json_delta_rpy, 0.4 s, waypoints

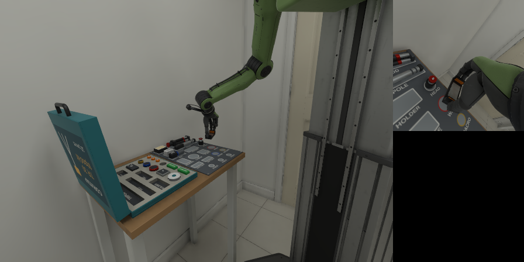R 191 -491 890, -3 -9 -100, -56 -82 9, 69, tips 16 5 124, 23 89 125, 6 89 125, -10 43 56. Base. Camera 429 399 1159, -17 -95 -27, -98 20 -6

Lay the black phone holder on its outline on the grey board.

{"arm": {"position": {"x": 93.2, "y": -1.2, "z": -10.6}, "rotation": {"roll": 2.6, "pitch": -0.2, "yaw": -13.8}, "grip": 0.57, "thumb": {"thumb_x": 0.4, "thumb_y": 12.2, "thumb_z": -0.1}, "index": {"index_x": -0.7, "index_y": -6.0, "index_z": 0.1}, "middle": {"middle_x": 0.1, "middle_y": -7.1, "middle_z": -0.4}, "ring": {"ring_x": 0.0, "ring_y": -0.9, "ring_z": -0.1}}, "base": {"forward": 0.0, "left": 0.0, "turn_left": -0.1}}
